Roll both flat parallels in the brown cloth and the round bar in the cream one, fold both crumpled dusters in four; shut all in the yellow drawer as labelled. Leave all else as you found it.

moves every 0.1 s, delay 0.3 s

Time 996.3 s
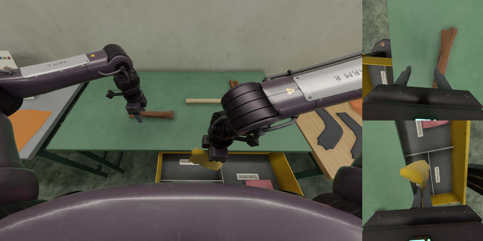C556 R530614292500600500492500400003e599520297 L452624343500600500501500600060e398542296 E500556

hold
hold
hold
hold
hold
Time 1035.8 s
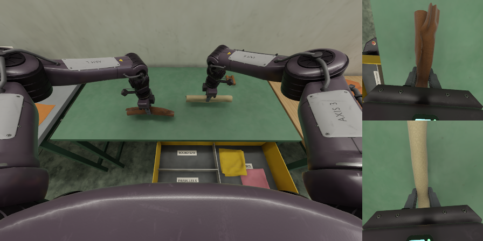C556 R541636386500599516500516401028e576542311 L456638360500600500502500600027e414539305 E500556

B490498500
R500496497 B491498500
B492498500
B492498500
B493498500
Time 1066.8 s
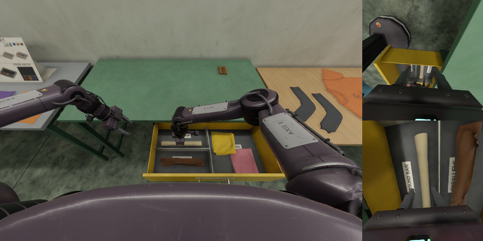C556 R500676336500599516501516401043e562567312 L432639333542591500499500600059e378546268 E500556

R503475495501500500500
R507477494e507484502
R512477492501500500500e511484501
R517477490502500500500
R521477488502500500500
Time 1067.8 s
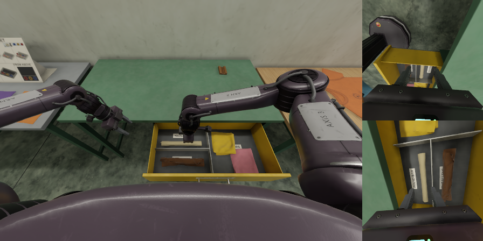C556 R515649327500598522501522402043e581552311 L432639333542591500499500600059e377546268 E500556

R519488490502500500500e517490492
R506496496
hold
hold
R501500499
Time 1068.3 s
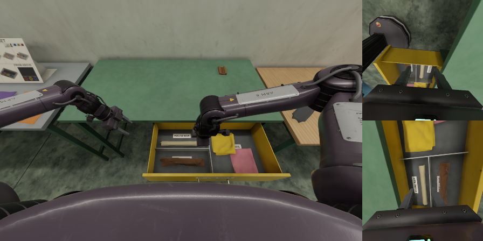C556 R525642322500596526501526404043e592547307 L432640334542591501499500600059e377547269 E500556

hold
R502500498
R502500498
hold
hold
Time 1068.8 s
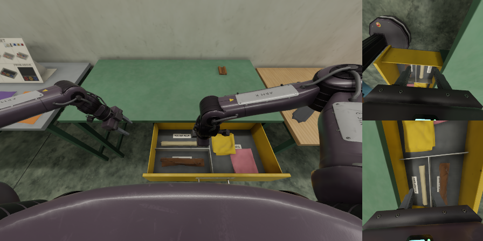C556 R525643322500597526501526403043e592547307 L432640334542591501499500600059e377547268 E500556

hold
B496499500
B486496500
B472492500
B459489500
B450487500
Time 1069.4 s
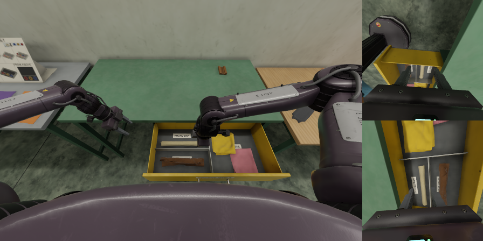C557 R525643321500597526501525403043e593546306 L432641332542591500499501600059e378546267 E500556

B446486500
B449486500
B456488499
B467491499
B480495500
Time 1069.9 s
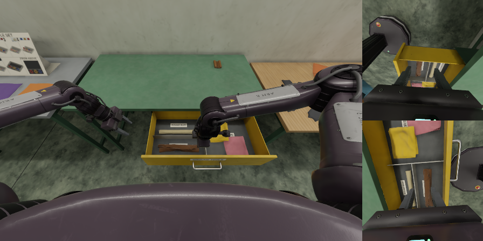C556 R525642323500596527501527404043e592547311 L432639334542591501499499600059e376547272 E500556

hold
hold
hold
hold
hold
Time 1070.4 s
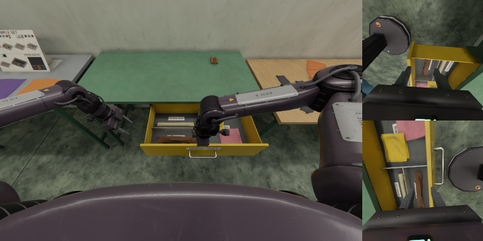C556 R525643323500597526501526403043e592547307 L432640334542591501499500600059e378547270 E500556

R502498496
hold
hold
hold
hold
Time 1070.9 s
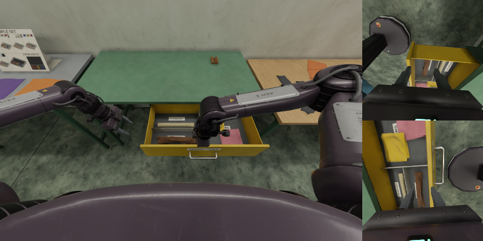C556 R525642322500596526501526404043e593547307 L432640334542591501499500600059e377547269 E500556

R510506480502500500497
R519512462503500500493
R521516459504500501500
R518518465506500501493
R513520474506500500500e502516497
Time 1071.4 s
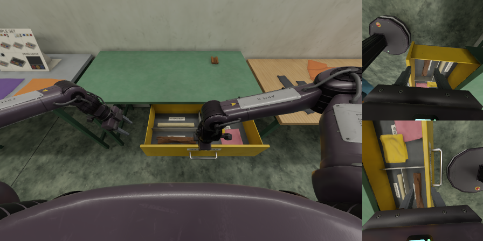C556 R529645314500596528501528404039e596549305 L432640333542591500499500600059e378547268 E500556

R508521483506500500500e499514500
R503523491507500500500
R501525496508500500500
R501527498509500500500
R501528499511500500500e483511508
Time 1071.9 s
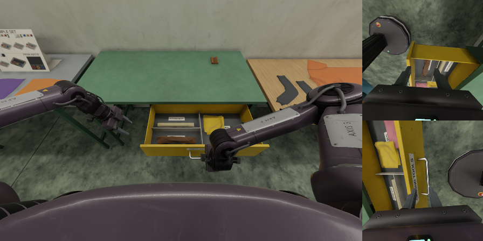C556 R535657302499592540501540408032e597558303 L432640334542591500499500600059e377547269 E500556

R501530500512500500500
R501529501511500500500e462507516
R500517501507500501500e475504509
hold
hold
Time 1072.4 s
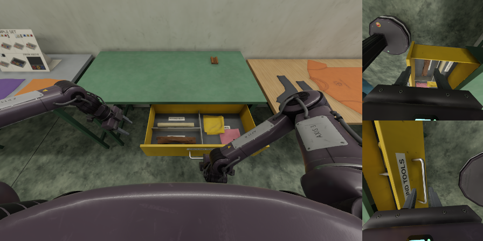C556 R535674302500581558501558419032e585566308 L432640334542591501499500600059e377547269 E500556

hold
hold
hold
hold
R499500500
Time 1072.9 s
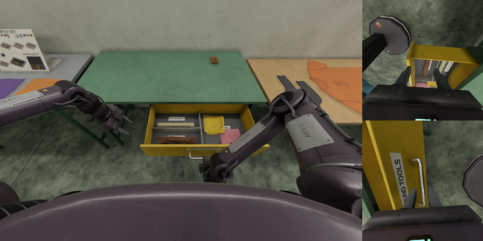C556 R535675302499581559501559419032e583566309 L432640334542591501499500600059e377547269 E500556

hold
hold
hold
R500506503e501502498
R500512507e515507492
R502514509e520510488
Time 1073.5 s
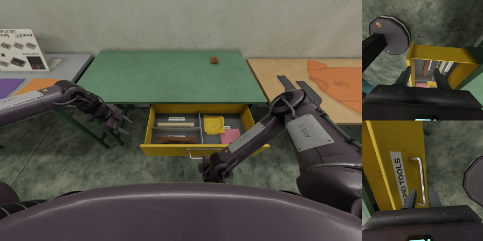C556 R535675303499581559501559419032e583567308 L432640334542591501499500600059e377547269 E500556

R502512509e512507493
R501510508e501505498
R500509506
R500507504
R500504502
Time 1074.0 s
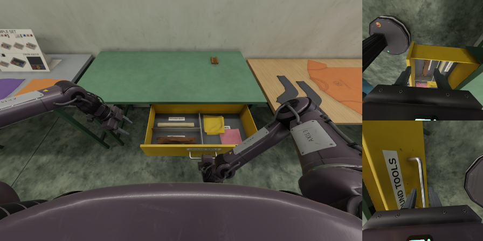C556 R534681308499581559501559419032e588571305 L432640334542591501499500600059e377547269 E500556

hold
hold
R501500500500500500494
hold
hold
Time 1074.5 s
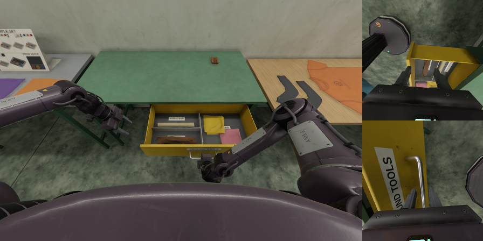C556 R534684309499581559501559419032e588572305 L432640334542591501499500600059e377547268 E500556

R501499499
R501499499500500500494
hold
hold
R501500499501500500493
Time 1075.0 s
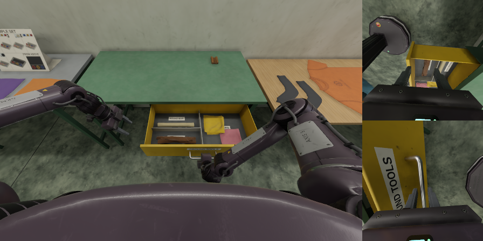C556 R534684309499581559501559419020e588572305 L432640334542591501499500600059e377547268 E500556

hold
hold
hold
R501499499500500500496
hold
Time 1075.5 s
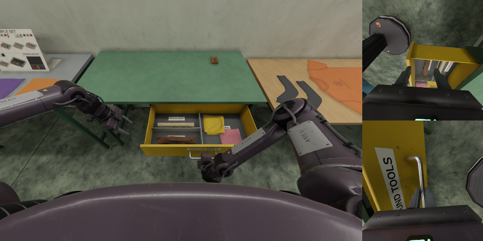C556 R535684309500581559501559419013e587572305 L432640334542591501499500600059e377547268 E500556

R501500499500500500496
hold
R501500499500500500492
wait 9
R501500500
R501500501
R501500502
R501500504
R501500505
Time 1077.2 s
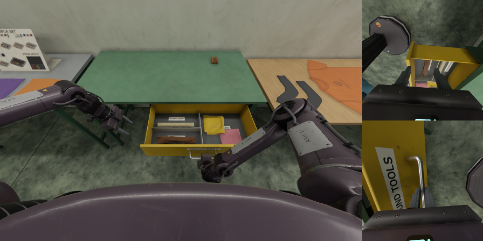C556 R535684309500581559501559419012e588572305 L432640334542591501499500600059e377547269 E500556

R501500507
R501500507
R501500508
R501500509
R501500510
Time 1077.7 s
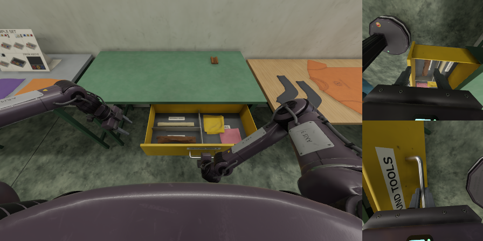C556 R534684311500581559501559419012e588572305 L432640334542591501499500600059e377547269 E500556

R501500510
R501500510
R501500511e506500497
R501500512e508502495
R501500512e507502496
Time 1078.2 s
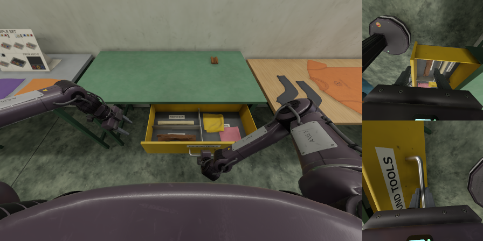C556 R534684315500581559501559419012e590571305 L432640334542591501499500600059e377547269 E500556

R501500513e506502496
R501499513e506502496
R501499513e506502496
R501499513e506503495
R501499514e505503495
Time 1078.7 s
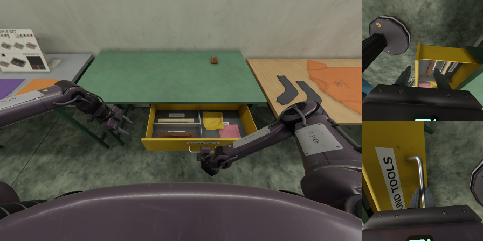C556 R534684320500581558501558419012e593572302 L432640334542591501499500600059e377547269 E500556

R501499514e505503496
R500499513e504504496
R501499513e504503496
R501499513
R501499512
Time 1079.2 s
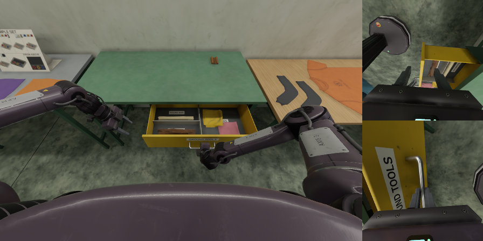C556 R534684327500581558502558419012e597574299 L432640334542591500499500600059e377547269 E500556

R500499511
R500499511
R500499511
R500499510
R500499510
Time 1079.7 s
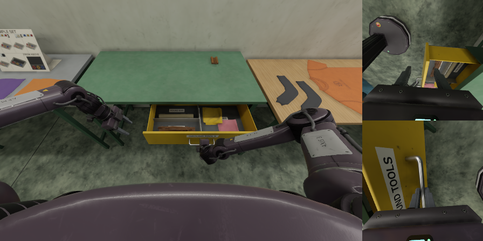C556 R534684332500581558501558419012e597575299 L432640334542591501499500600059e377547269 E500556

R500499509
R500499508
R500499507
R500499506
R500499505
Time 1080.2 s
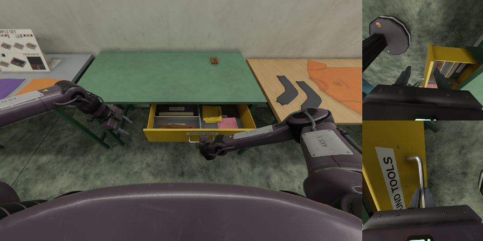C556 R534684336500581558501558419012e597575299 L432640334542591501499500600059e377547269 E500556

R500499505
R500499505
hold
R500499503
R500499503
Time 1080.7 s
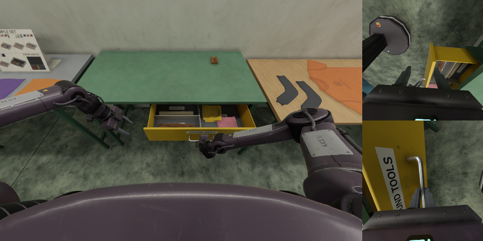C556 R534684338500581558501558419012e597575299 L432640334542591501499500600059e377547269 E500556

hold
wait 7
R500500503
hold
R500500503
R500499503
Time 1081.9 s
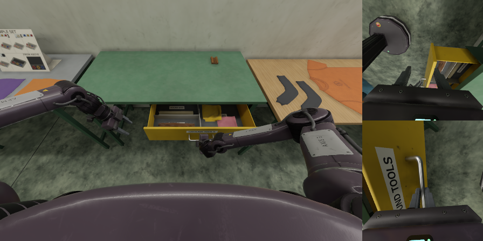C556 R534684338500581559501559419012e597575299 L432640334542591501499500600059e377547269 E500556

R500499504
R500499505
R500499505
R500499505
R500500506
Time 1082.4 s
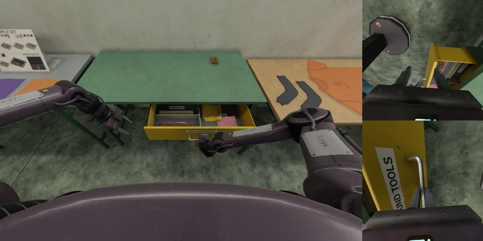C556 R534684340500581558501558419012e597575299 L432640334542591501499500600059e377547269 E500556

R500500507
R500499508
R500499508
R500499509
R500499509e495498504
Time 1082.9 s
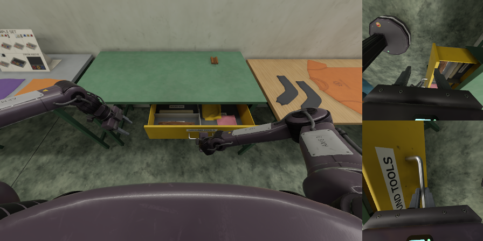C556 R534684342500581558501558419012e596575299 L432640334542591501499500600059e377547269 E500556

R500499510
R500499511
R500499512
R500499512
R500499512
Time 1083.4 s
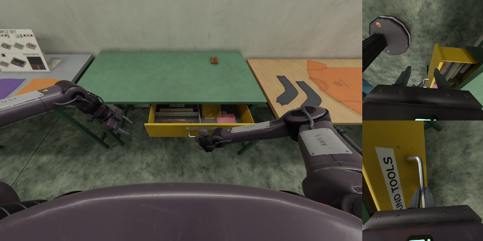C556 R534684346500581558501558419012e595574300 L432640334542591501499500600059e377547269 E500556

R500499513
R500499514
R500499514
R500499514
R500499514
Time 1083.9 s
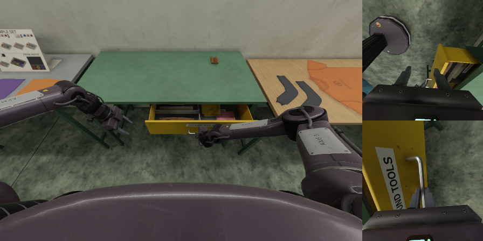C556 R534684353500581558501558419012e593575301 L432640334542591501499500600059e377547269 E500556

R500499514
R500499515
R500499515e492499505
R500499515
R500499515
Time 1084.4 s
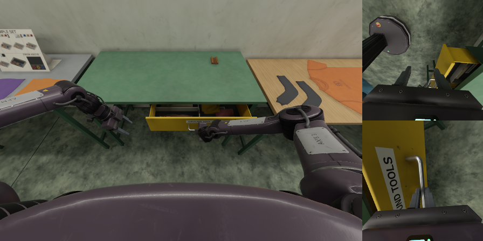C556 R534684360500581558501558419012e591575302 L432640334542591501499500600059e377547269 E500556

R500499516
R500499515
R500499515
R500499514
R500499514
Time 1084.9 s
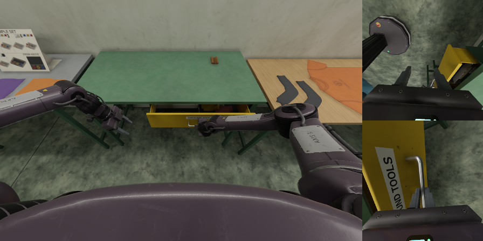C556 R534684368500581558501558419012e588575304 L432640334542591501499500600059e377547269 E500556

R500499513
R500499513
R500499512
R500499512
R500499511
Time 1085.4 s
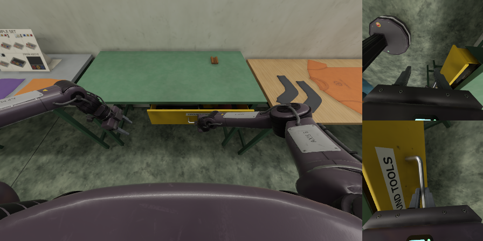C556 R534684375500581558501558419012e585575305 L432640334542591501499500600059e377547269 E500556

R500499511
R500499510e490500503
R500499509
R500499508
R500499508
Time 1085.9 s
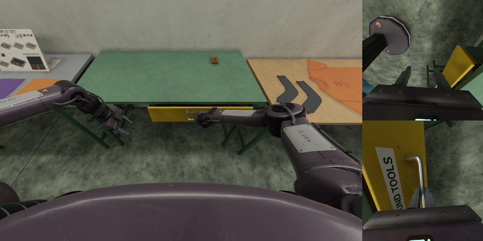C556 R534684380500581558501558419012e581576306 L432640334542591501499500600059e377547269 E500556

R500499508
R500499507
R500499506
R500499505
R500499503
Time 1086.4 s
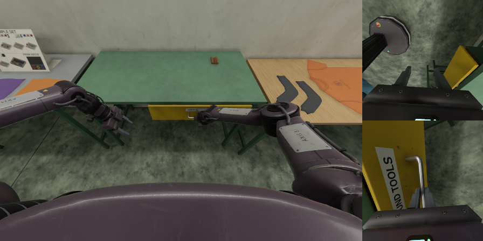C556 R534684385500581558501558419012e579577306 L432640334542591501499500600059e377547268 E500556

R500499502
R499499501
R499499501
R499499500
R499499500
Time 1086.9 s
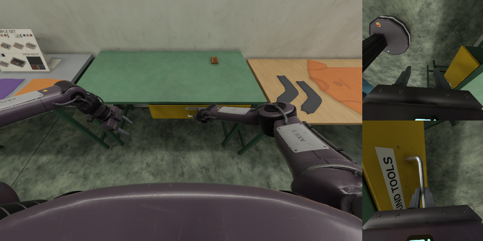C556 R534684387500581559501559419012e577577306 L432640333542591501499500600059e377547268 E500556

hold
hold
hold
R500499500
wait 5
R499499501
R499499502
R499499503
hold
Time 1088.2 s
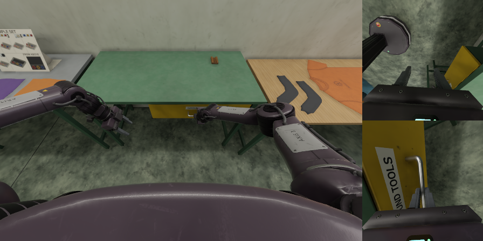C556 R534684388500581559501559419012e576577306 L432640333542591501499500600059e377547268 E500556

R500499503
R500499504
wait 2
R500499503500500501504
R500499502500500501510
R500499501
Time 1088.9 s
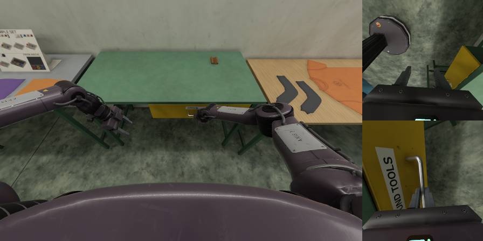C556 R534684388500581558501558419012e576578307 L432640334542591501499500600059e377547269 E500556

R499499500501500501507
hold
R502499497500500500500
hold
R502499498500500500507
R501499499
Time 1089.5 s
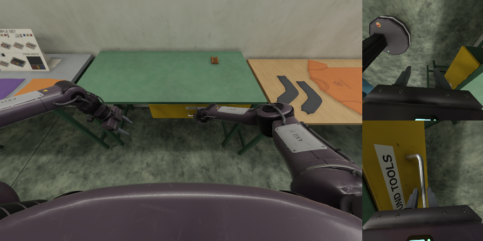C556 R533684388499581559501559419022e577578306 L432640333542591500499500600059e378547268 E500556

hold
hold
hold
hold
R501499499500500500504
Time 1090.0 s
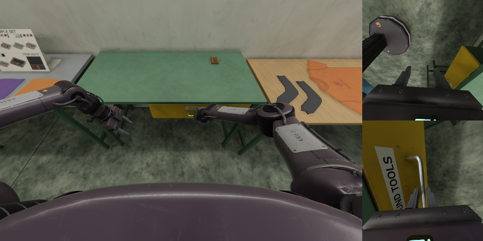C556 R534684388499581559501559419027e577577306 L432640333542591501499500600059e377547268 E500556

hold
hold
hold
R501499498
R501497497
R501494496
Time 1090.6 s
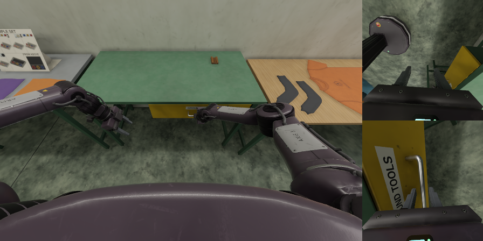C556 R534684388499581559501559419033e577577306 L432640333542591501499500600059e377547268 E500556

R500491493
R501488491
R502485489
R501484488
R500484487e509489501
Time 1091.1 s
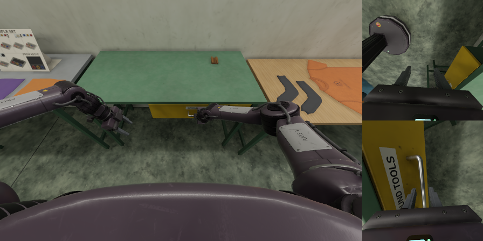C556 R534680385499581559501559419033e580575306 L432640333542591500499500600059e377547268 E500556

R501483487500500500505
R503483486
R504484484500500500509
R507484482499500500500
R510483480499500500514
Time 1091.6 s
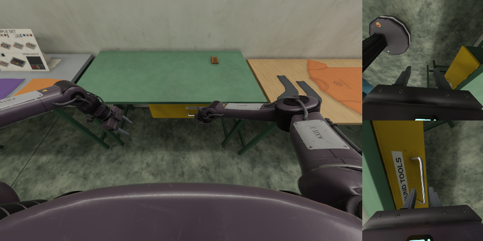C556 R534671379499581559501559419033e588568305 L432640333542591500499500600059e377547268 E500556

R512483478498500500500
R514482476498500500504e519487491
R516481474498500500500e521485489
R518480472497500500505
R520480470496500500500
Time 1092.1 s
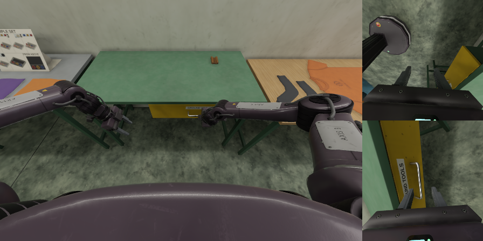C556 R540661366499582557501557418051e599562301 L432640333542591500499500600059e377547268 E500556

R522479469497500500504
R523479467497500500500
R522480468496500500500
R513487480
hold
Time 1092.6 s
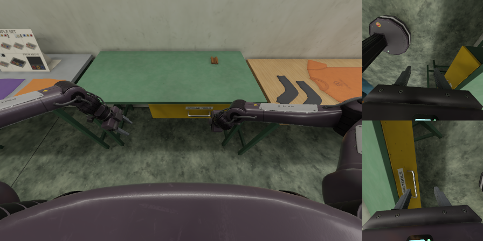C556 R551650349499586551501551414060e614555289 L432640333542591500499500600059e377547268 E500556

hold
hold
R501500499
hold
hold
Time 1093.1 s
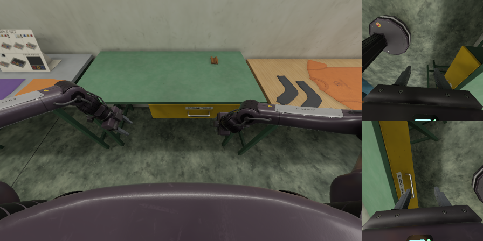C556 R553648346499587550501550413060e618553285 L432640334542591500499500600059e377547268 E500556

hold
hold
hold
hold
hold
hold
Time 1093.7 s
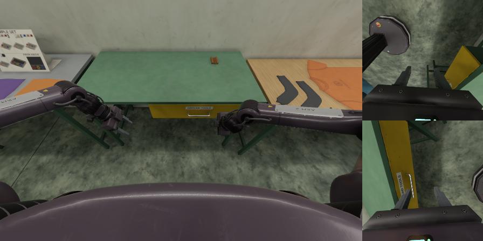C556 R553648346499587550501550413060e618553285 L432640334542591501499500600059e377547268 E500556

hold
hold
hold
hold
hold
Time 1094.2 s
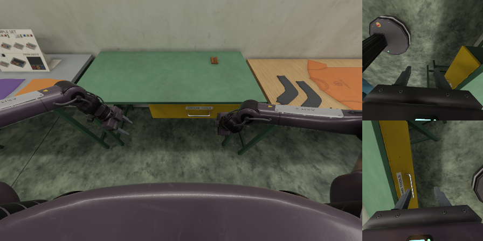C556 R553648346499587550501550413060e618553285 L432640334542591501499500600059e377547268 E500556

hold
hold
hold
hold
hold
